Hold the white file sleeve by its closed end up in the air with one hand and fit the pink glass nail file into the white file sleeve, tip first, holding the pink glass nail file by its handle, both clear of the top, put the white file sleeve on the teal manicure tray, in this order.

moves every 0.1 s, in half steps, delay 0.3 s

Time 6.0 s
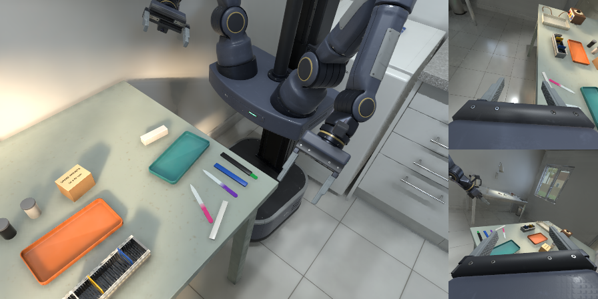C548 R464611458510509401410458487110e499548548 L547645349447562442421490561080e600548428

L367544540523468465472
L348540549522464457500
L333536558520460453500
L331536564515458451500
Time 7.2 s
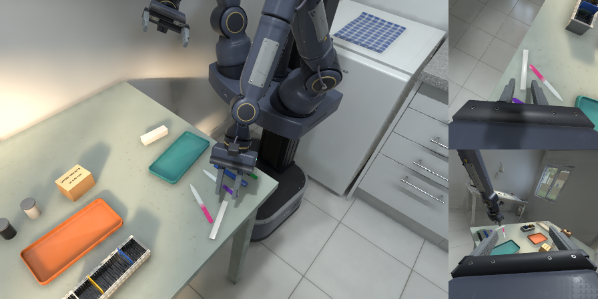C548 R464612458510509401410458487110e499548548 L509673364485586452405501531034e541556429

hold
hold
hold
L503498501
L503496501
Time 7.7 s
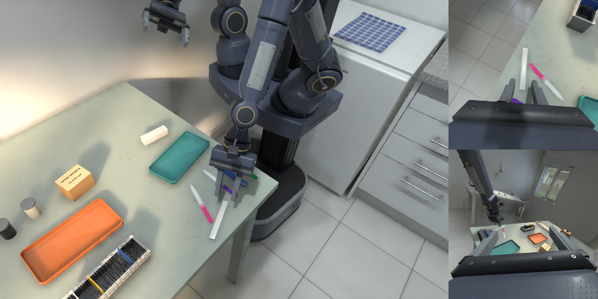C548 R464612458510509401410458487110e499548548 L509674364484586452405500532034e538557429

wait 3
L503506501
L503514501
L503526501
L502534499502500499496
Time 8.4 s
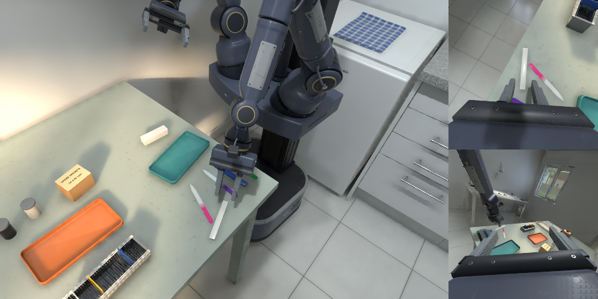C548 R464612458510509401410458487110e499548548 L509674364484586452405500532034e538557429

L502536499
L502532499501500502493
L503522501
L503514501
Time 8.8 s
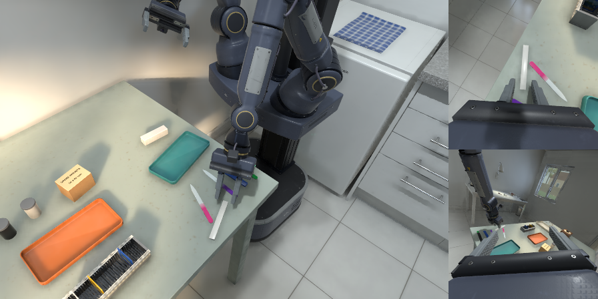C548 R464612458510509401410458487110e499548548 L509680364485587453405500532034e531562428

L501506502
hold
hold
L503498501500500500473
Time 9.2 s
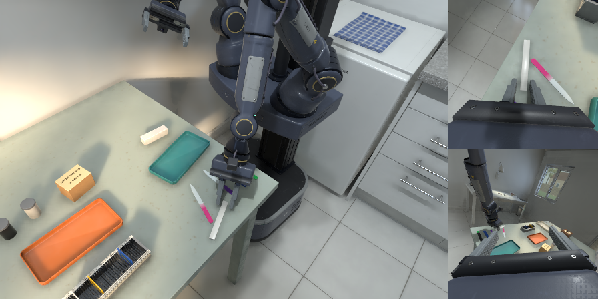C548 R464612458510509401410458487110e499548548 L509684364484587453405500532027e527565429

hold
hold
hold
hold
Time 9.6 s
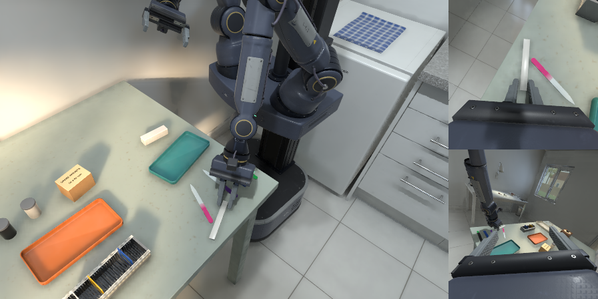C548 R464612458510509401410458487110e499548548 L509684364484587453405500532015e527565429

hold
R503502496502498499500 L502488499
R502504490506496499500 L500474500
R500508480513490499500 L499454503500502500500
R500514471517486499500 L496438506500506500500
R498520463522482499500 L489436514500516500500
R499522456526480499500 L480446523500528500500
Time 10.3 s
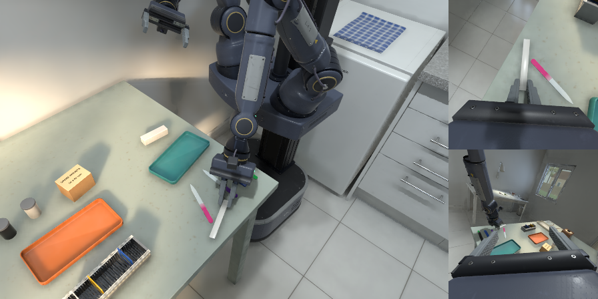C548 R464612457512511401410458485110e498548548 L509682364484587453405500532015e529563429

R498524454529478500500 L472462529500536500500
R498524454529478502500 L470476530500540500500
R497524455529478504500 L471488531500540500500
R495522456529478504500 L471492531500538500500
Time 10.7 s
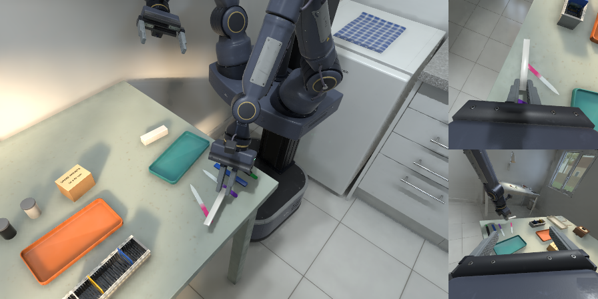C548 R463616450524525406413463468110e491548545 L506670367479587455409500542015e545554427

R496522458528478507500 L471496533500538500500
R496524458528478507485 L471496533501538502500
R497524455527478510500 L471496533501540502500
R495524456527478510470 L473494532500538500500
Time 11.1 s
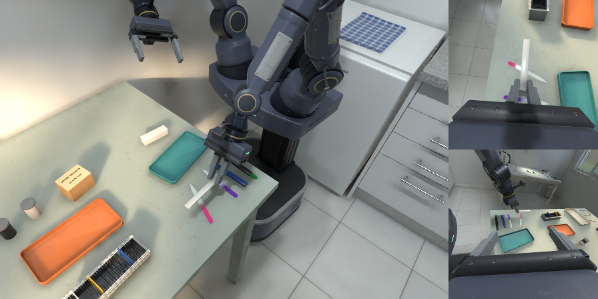C548 R462621440537544418420470448110e481550537 L500667373468587462424501565015e554552422

R494522459526478512500 L473494532500538500500
R494524459526478512474 L472496535501538502500
R494524459525478515500 L474496534501538502500
R493528457525478515483 L472494535500538500500
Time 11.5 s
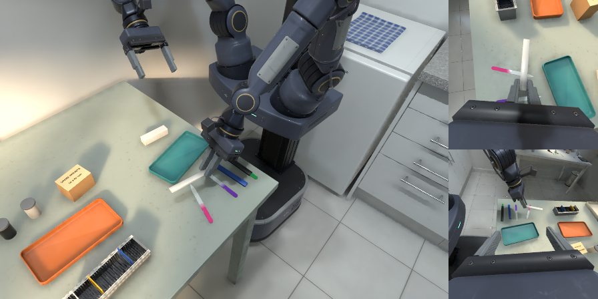C548 R461626431546561435432478430090e472553526 L494666379459587472445501583015e562553415

R491530458523478516500 L473494532500538500500
R489532459522478518484 L474496534502540499500
R489536459522478518500 L474496534502540499500
R489542459520478519500 L472494535501538502500
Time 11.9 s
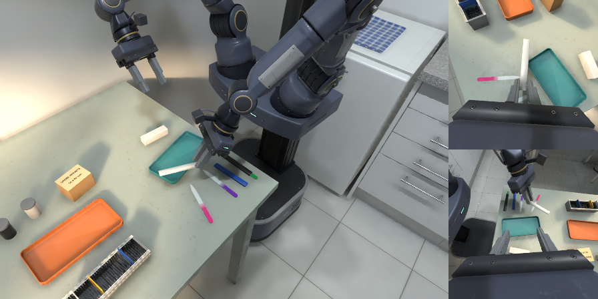C548 R459633421549577458447487416049e466558507 L487665387452587486472501596015e569558403

R489556459519478522500 L472494535501538502500
R488562461516480521500 L476496533500538500500e499532465
R493564470512484516500 L480496532500534500500
R493562481510488511500 L480496529500530500500
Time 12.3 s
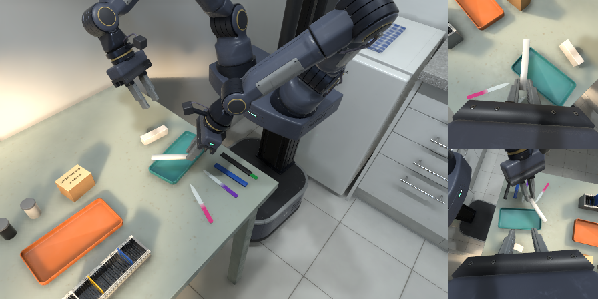C548 R456640413544586476461494408035e466564493 L482665393451587498496500600015e571563396

R497548493 L486494522500522500500
R499530498 L493496512500514500500
R501512502499500503500 L497498508
R501504502
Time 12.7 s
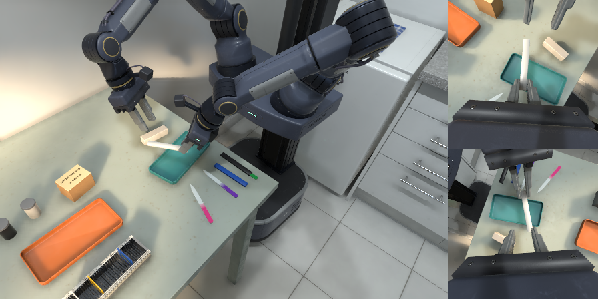C548 R454653407536593490473500404035e466572480 L478664399452587510520500598015e571569390

hold
hold
hold
hold
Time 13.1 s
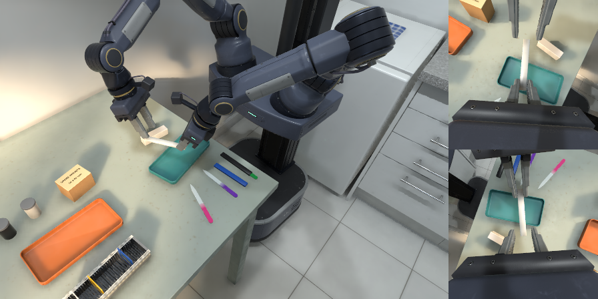C548 R454657406534593491474500404035e466574478 L476664400452587513527500596015e571571388

R502496504
hold
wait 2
R501508502499500498500
R502518504499502498496
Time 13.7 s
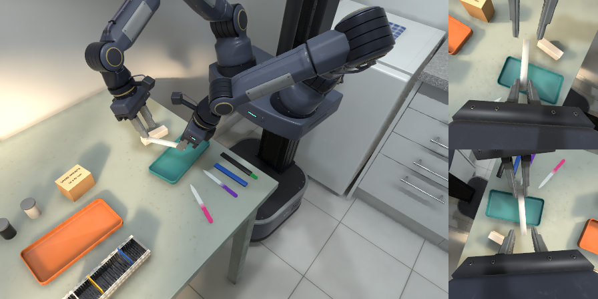C548 R454657407534594491474500404035e466573478 L476664400452587513526500596015e571571388

R502528504499502498500
R501532502499500498492
R501528502
R501520502
hold
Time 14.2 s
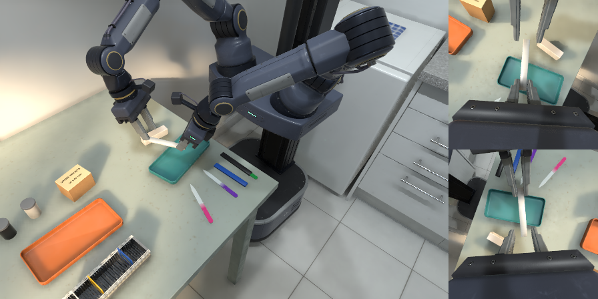C548 R454661407535593490473500404035e464575477 L477664400452587513526500596015e571570388

hold
hold
R501498502500502500473
hold
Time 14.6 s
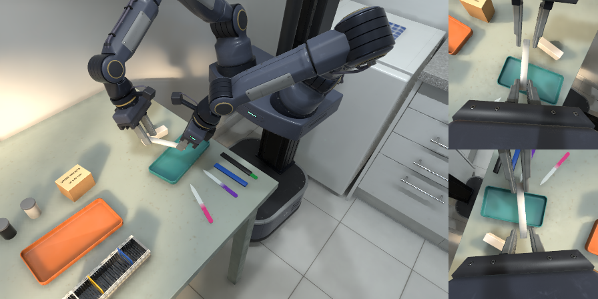C548 R454665407536593490473500404027e464576477 L476664400452587513526500596015e571570388

R501498502500500500500
hold
hold
hold
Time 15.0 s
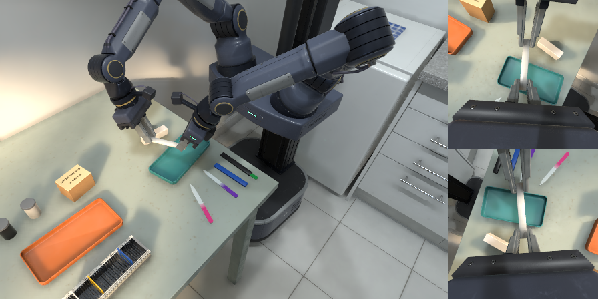C548 R454665407536593490473500404015e464576477 L476664400452587513527500596015e571571388

L499498503500500500513
hold
hold
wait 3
L504494500500500500506
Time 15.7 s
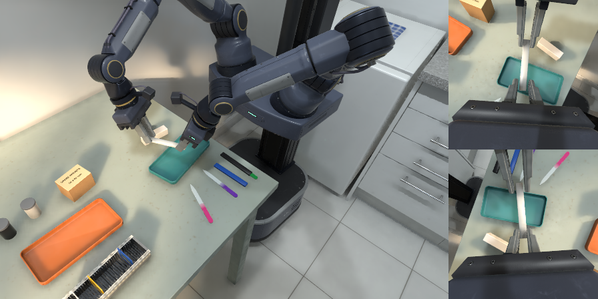C548 R454665407536593490473500404015e464576477 L476664400452587513526500596028e570571388

L511486499
L520476491500506500500
L528466476499512498500
L535468457497520495500
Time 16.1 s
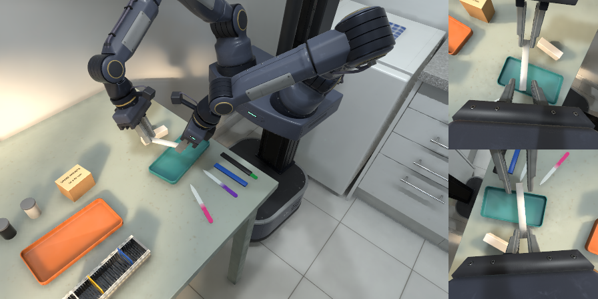C548 R454665407536593490473500404015e464576477 L477663400452587513526500596034e572570389

L536480445497528493500e539540466
L535494437497534493500
R501500502 L530500433497536493500
L528502436496536491500
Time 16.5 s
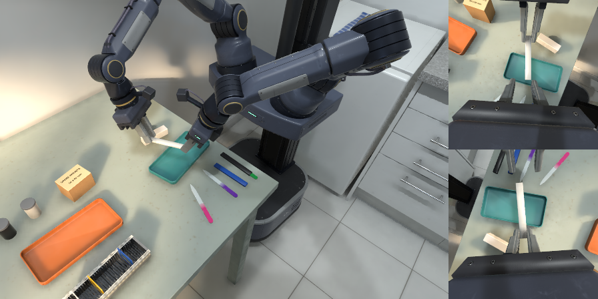C548 R454664407536593490473500404015e464576477 L483657394456588517536500593034e578571387

L529504435494536492500
L528504436495534494500
L528504436493534494500
L528504436492536493500
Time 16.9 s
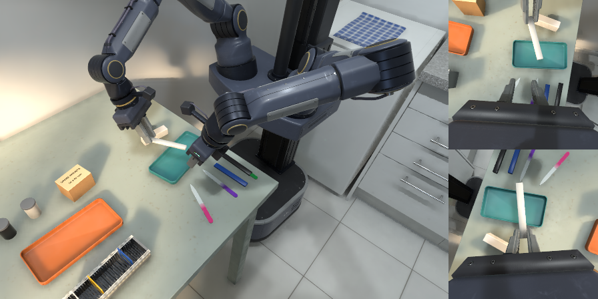C548 R454665407536593490473500404015e464577477 L489658380466591525559500581034e583581380

L529504435492536493500
L528516436493534494500
L527536439493532494500
L520556453494524496500
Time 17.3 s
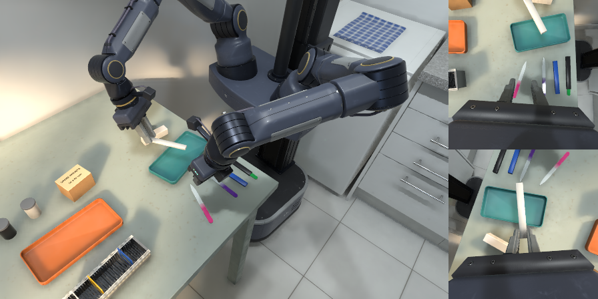C548 R454665407536593490473500404015e464576477 L495659365478593528579500562034e581589375

L510564475495514498500
L505560491
L501542502
L499522503
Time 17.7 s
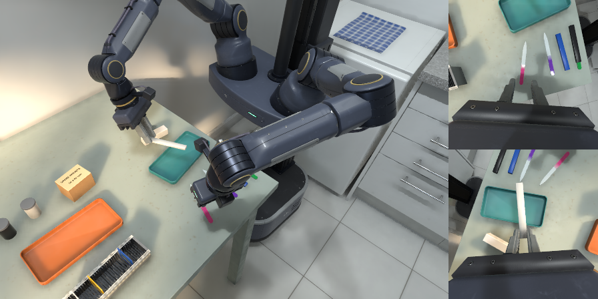C548 R454665407536593490473500404015e464576477 L499669355485595528588500547034e578597371

L500508504500500500500
L501500502
hold
hold
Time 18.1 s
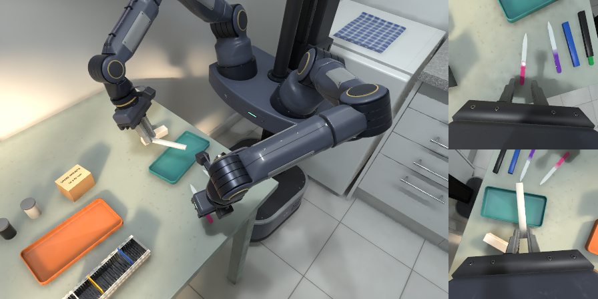C548 R455665407536593490473500404015e464576477 L499675354486595527589500546034e577600370

L499504503
L499512503
L499524503
L498534501500500500497
L498534501
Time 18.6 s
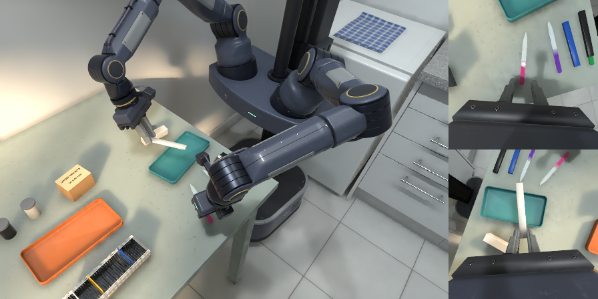C548 R454665407536593490473500404015e464576477 L499676354486595527589500546034e577601370

L501530502
L501520502500500500496
L501514502
hold
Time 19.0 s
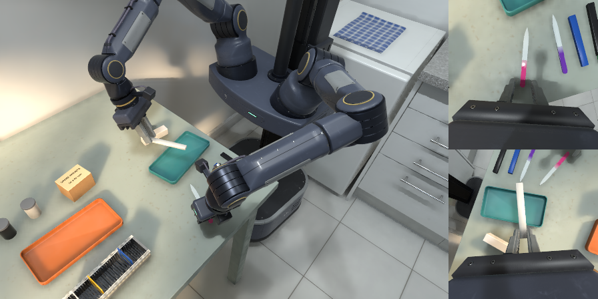C548 R454665407536593490473500404015e464576477 L499683354486595528589500546031e576605369

hold
L501500502498500501473
hold
hold
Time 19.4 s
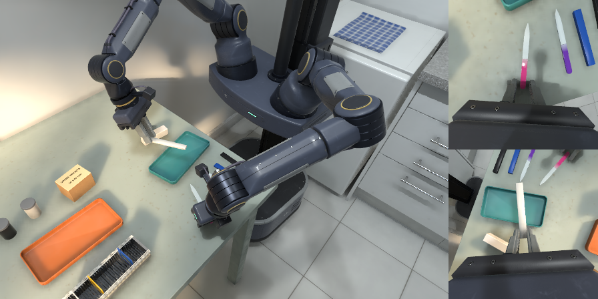C548 R455665407536593490473500404015e464576477 L499685354486595528589500546027e576606368

L499500503
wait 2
R499496503501500502500 L499490503
R499494503499498503500 L499476503
R501494502499498503500 L501452506500498500500
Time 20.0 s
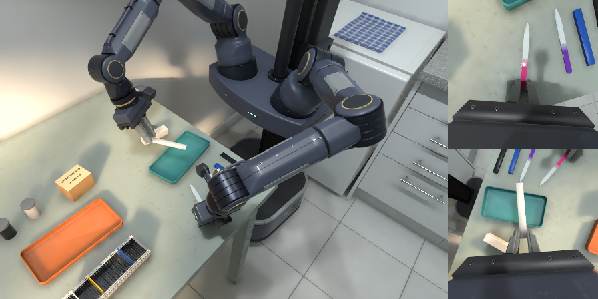C548 R454665407536593490473500404015e464577477 L499685354486595527589500546011e576606368

L505434511500494500500
L518432525500482500500
R499498503 L529440539500470500500e548434526
R499498503 L537456551500464500500e555432532
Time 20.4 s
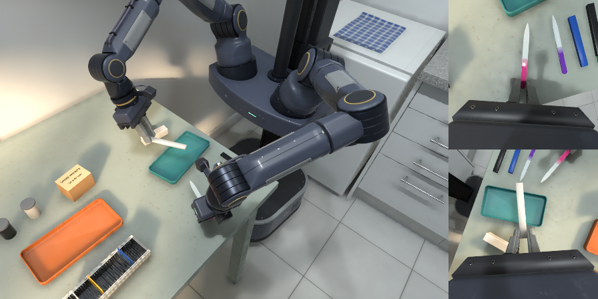C548 R454664406534593490474500404015e464576477 L499677355485595527588500548011e578601370

L539472555502462499500e551438534
L539482555502462499500
L538484553500462500500
L537486556500462500500
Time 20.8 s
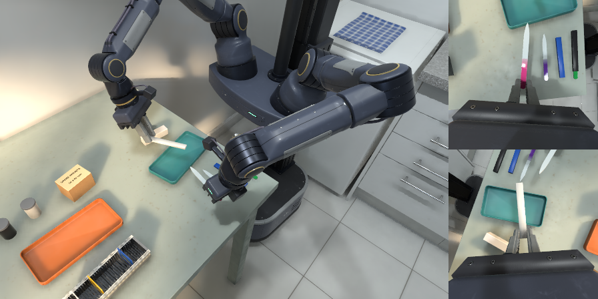C548 R454664407535593490474500404015e464576477 L505668362480595523577501564011e586591374

L535486556500462500500
L528488560502462499500
L519490564501462502500
L507494563501466502500
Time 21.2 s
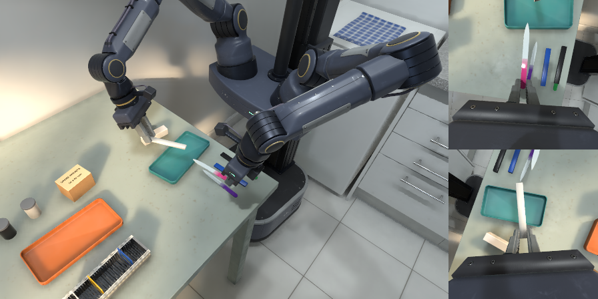C548 R454664406535593491474500404015e464576477 L513665374474595516554500584011e597576385

L499496555500472500500
L491498542500482500500
L487498528500490500500
L488498517
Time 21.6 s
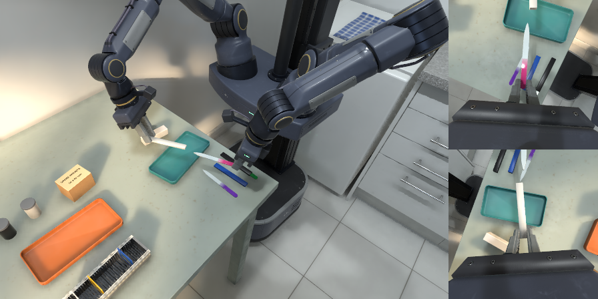C548 R454664407534593490474500404015e464576477 L516664386470595510532500595011e598566395

L488498512500498500500
hold
L495498504
hold
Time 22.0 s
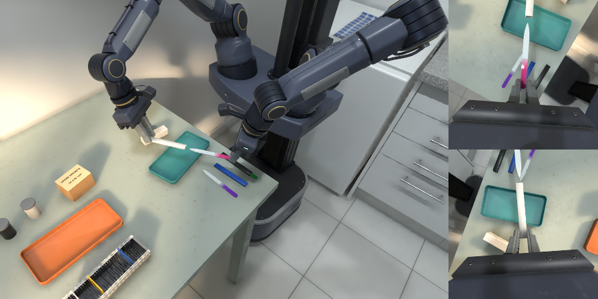C548 R454664407534593490474500404015e464576477 L513664390470595508527500596011e596565396

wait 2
L499498503
L497498504
L495498504
L494498505
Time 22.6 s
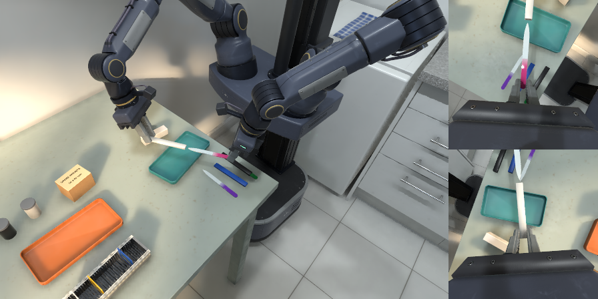C548 R454664407534593490474500404015e464576477 L512664391470595508527500596011e595565395

L494498505
L495498503
L495498503
L495498503
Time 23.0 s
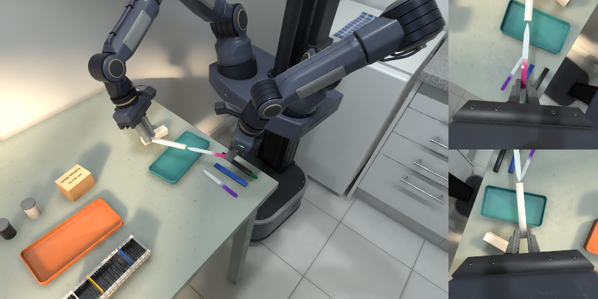C548 R454664407534593490474500404015e464576477 L511664391470595508527500596011e594565395

L495498504
hold
hold
hold
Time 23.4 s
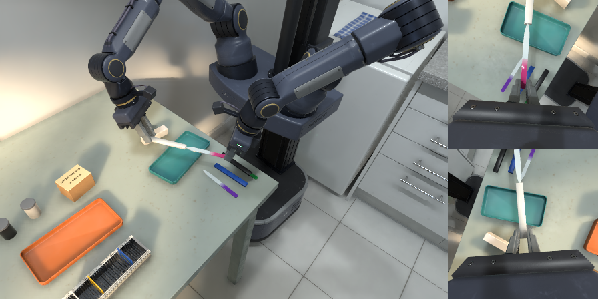C548 R454664407534593490474500404015e464576477 L510664391470595508527500596011e593565394

L495500503
L486500507501500502500
L471500509
L459500512
L448498516499502503500
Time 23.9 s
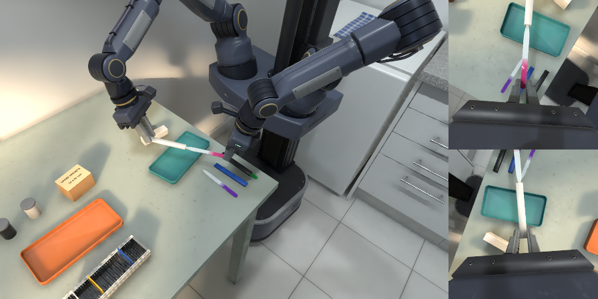C548 R454664407534593490474500404015e464576477 L509664392470595509527500596011e592566394

L442498518
L439498520
L440498519
L444498517
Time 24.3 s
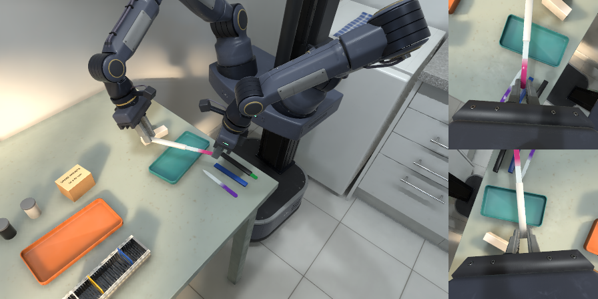C548 R454664407534593490474500404015e464576477 L500664394469595509527500596011e587567391

L452498516
L464498513500500500500
L476496509
L481498507
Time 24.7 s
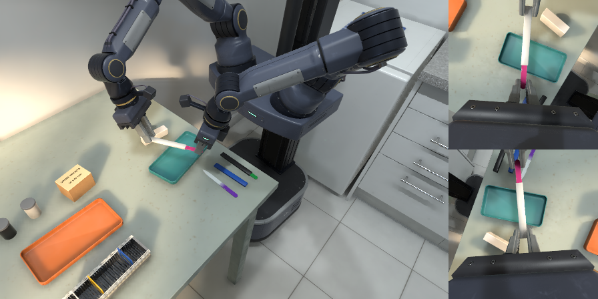C548 R454664407534593490474500404015e464576477 L487664398469595509527500596011e574571387

L486498504
hold
hold
hold
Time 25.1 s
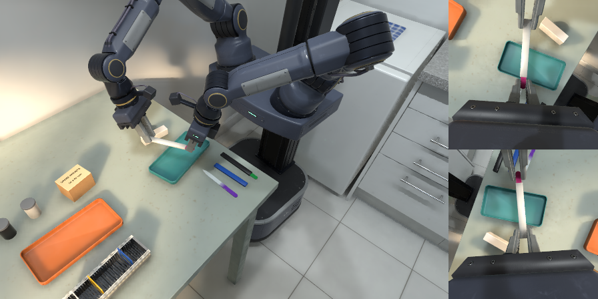C548 R454664407534593490474500404015e464576477 L483664399469595509527500596011e571572387

L499498503500500500517
hold
hold
hold
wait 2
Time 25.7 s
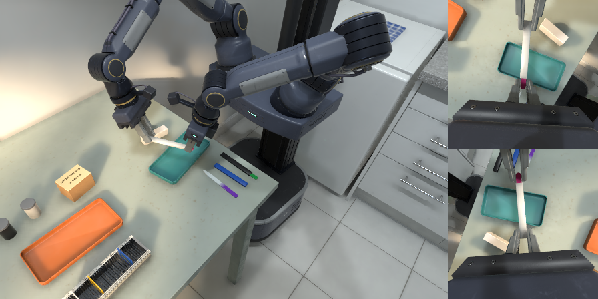C548 R454664407534593490474500404015e464576477 L482664399469595509527500596020e570572387

L504494500
L507482501
R504498503500502500500 L517464499
R504498505500506500500 L530446497
R509498505500514500500 L550436494
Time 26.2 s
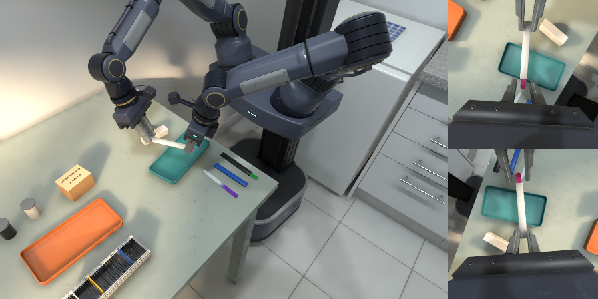C548 R454664407535593490474500404015e464576477 L483664399469595509527500596028e570572387

R514500507500522500500 L570436494
R519500509500530500500 L583442494
R520498510500536500500 L588444494
R523498511500540500500 L584448496
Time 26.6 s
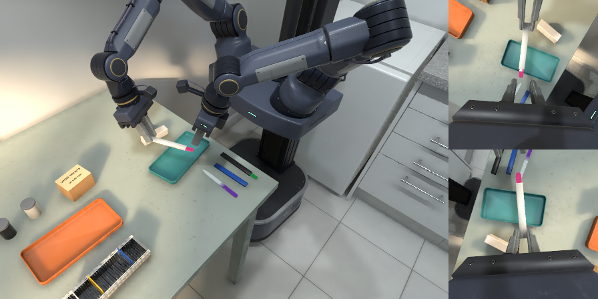C548 R456664407534593488465500406015e465574478 L492651397469595509527500596028e583565393

R524498513498540501500 L579452494e563466579
R524500513498540501500 L565462496e547476567
R523500511500540500500 L543474498e528484546
R523500511499542498500 L526484499e514490529
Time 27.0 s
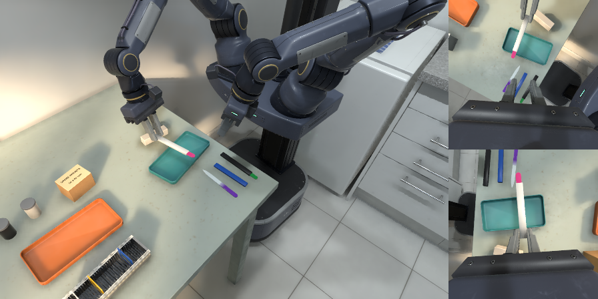C548 R460664409530593480444500417015e468569481 L507642396469595509527500596028e595558405

R523498511499540498500 L512494501e505496511
R522500514500540500500 Le502500499
R524500513500540500500
R521500512500540500500
